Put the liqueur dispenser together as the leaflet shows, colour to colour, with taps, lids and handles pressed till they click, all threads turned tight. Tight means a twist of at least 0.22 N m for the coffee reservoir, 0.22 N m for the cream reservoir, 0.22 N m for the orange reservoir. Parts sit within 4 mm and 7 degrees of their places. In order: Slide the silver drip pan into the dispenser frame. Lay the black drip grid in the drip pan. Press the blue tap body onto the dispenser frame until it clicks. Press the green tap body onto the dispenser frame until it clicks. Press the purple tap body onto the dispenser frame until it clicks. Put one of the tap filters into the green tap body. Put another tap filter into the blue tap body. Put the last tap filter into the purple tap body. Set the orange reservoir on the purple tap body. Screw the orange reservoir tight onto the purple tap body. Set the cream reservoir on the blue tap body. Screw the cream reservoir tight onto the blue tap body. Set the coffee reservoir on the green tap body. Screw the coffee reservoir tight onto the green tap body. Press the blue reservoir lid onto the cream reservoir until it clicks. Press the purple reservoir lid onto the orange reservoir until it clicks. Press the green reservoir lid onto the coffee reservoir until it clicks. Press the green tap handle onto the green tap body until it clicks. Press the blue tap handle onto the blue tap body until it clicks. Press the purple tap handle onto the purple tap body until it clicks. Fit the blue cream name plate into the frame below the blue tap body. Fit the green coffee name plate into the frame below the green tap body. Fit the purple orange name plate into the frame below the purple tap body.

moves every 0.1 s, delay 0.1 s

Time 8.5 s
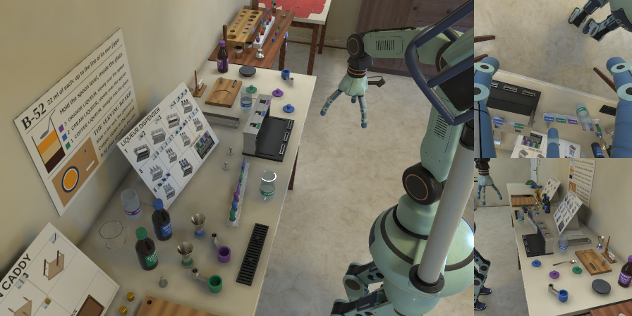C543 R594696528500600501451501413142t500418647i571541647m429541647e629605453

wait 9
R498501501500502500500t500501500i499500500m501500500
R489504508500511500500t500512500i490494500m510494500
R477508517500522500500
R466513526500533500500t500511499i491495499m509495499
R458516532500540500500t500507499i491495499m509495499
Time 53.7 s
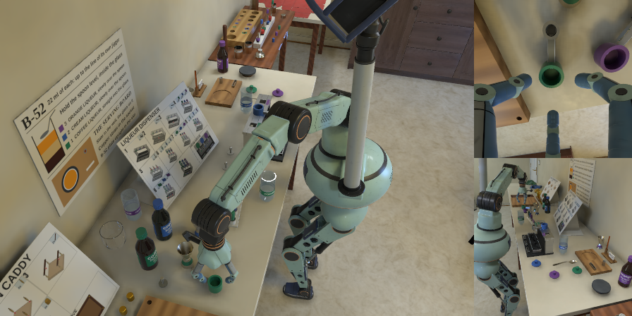C543 R482749404501600500587500549062t500462646i534520647m466519646e534664470

R498529500t500510497i487492496m513492496
R499524500t500498501i502501501m497502501
R500516500
R500508500i507504502
hold
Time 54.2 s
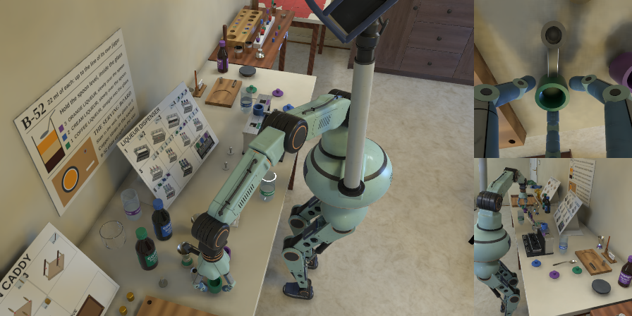C543 R481761404501600500587500550053t500465646i529517646m470517646e532671468

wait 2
Rt500505500i496498500m504498500
hold
Rt500505500m504498500
Rt500505500i496497500m504498500
Rt500505500i496497500m504498500
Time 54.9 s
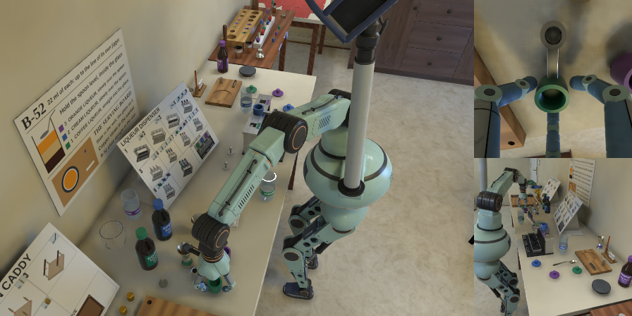C543 R481761404500600500587500550049t500468647i528517647m472516646e532671468

Rt500505500i496497500m504497500
Rt500506500i496498500m504497500
Rt500502499i498499499m501499499
Rt500513495i484491493m515491493
Rt500524488i470482482m529483483
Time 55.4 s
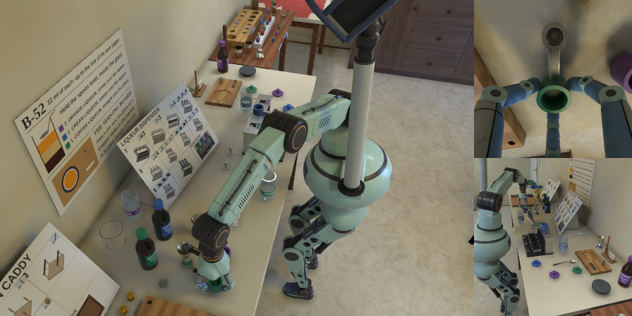C543 R481761404500600500587500550041t500473647i525515647m475515647e532671468

Rt500532482i462478473m537479474
Rt500530483
hold
hold
R501489500500501500500
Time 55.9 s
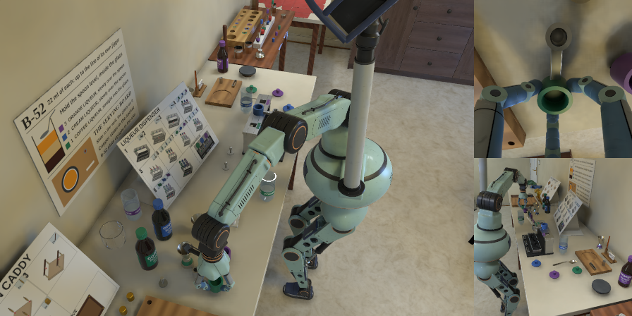C543 R481761404500600500587500550037t500476645i524514646m477513645e532671468

R504477502500502500500
R512467509500508500500
R519463520501515500500t500528485m537481476
R519461535501521500500
R515464548500526500500
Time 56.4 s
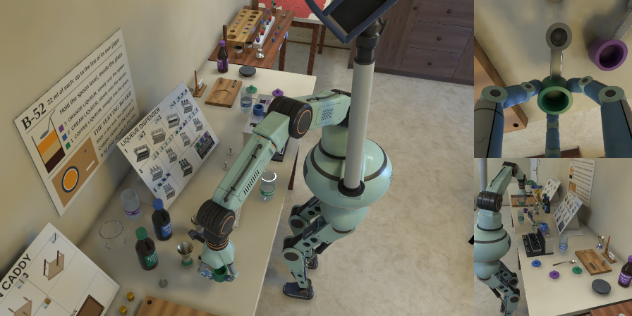C543 R485749408500600500592500539037t500476645i524514646m477513645e536657472

R510469557500528500500
R508474561501529499500
R507479563501530499500i463478474m537482475
R506482563501531499500
R507485565501531499500
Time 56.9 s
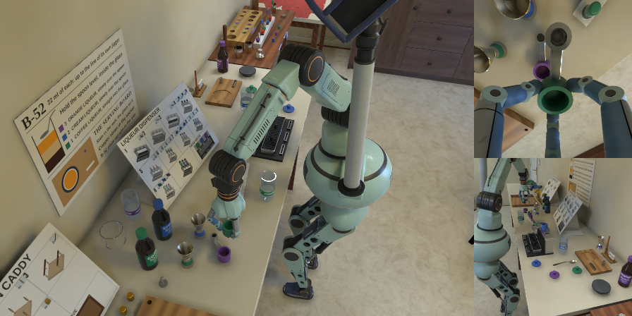C543 R492733437500600499599500489037t500476645i524514646m477513645e543630494

R508488566501531499500
R508491566501532499500
R509493566501533499500
R510494565501532499500
R511495565501532499500
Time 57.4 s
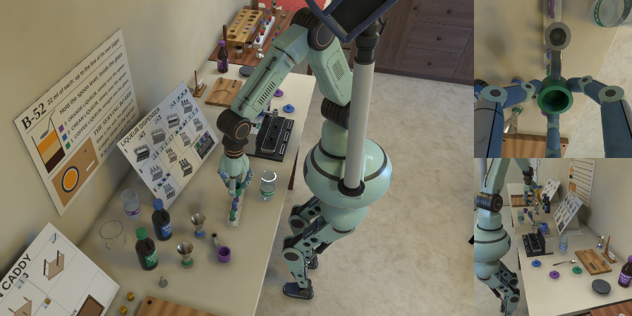C543 R496727472500600499577499436037t500476645i524514646m477514645e553615517

R512497564502533499500
R512497565502533499500
R512497566501533499500
R512497565501533499500
R513497565501534499500i462478473m537483475
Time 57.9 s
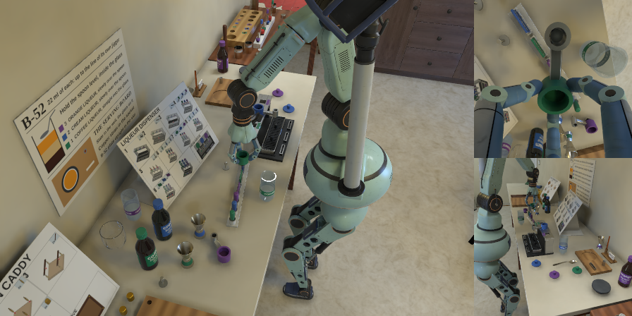C543 R503725507501600498526498404037t500476645i524514646m477514645e566609532

R513498565502534499500
R513498566502534499500
R513499564501533499500
R513501565501533499500
R512504562502531499500
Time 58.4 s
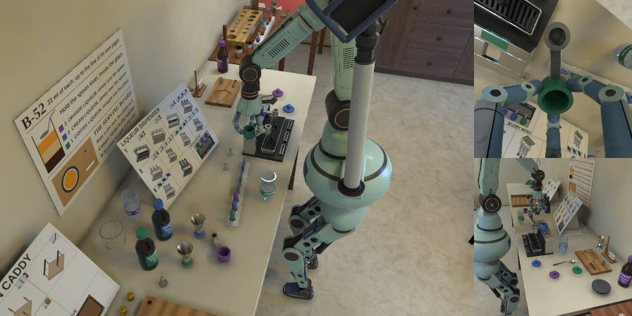C543 R511724541501600498465498406037t500476645i524514646m477514645e577606538

R510507552502526499500
R507510539502519499500
R503507522501511500500
R500503508501504500500
R500500501
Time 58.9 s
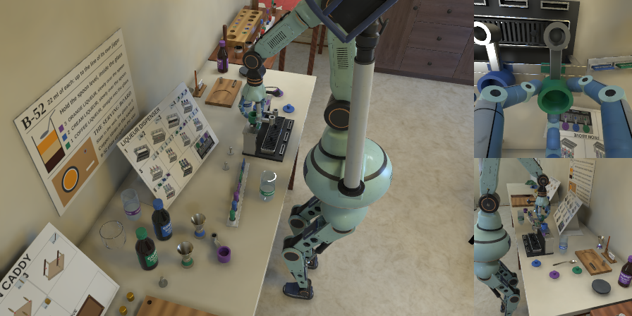C543 R516728565501600498430499428037t500476645i524514646m477514645e575607540

hold
R500500500
R499502500500501500500
R499504500499503501500
R499506500
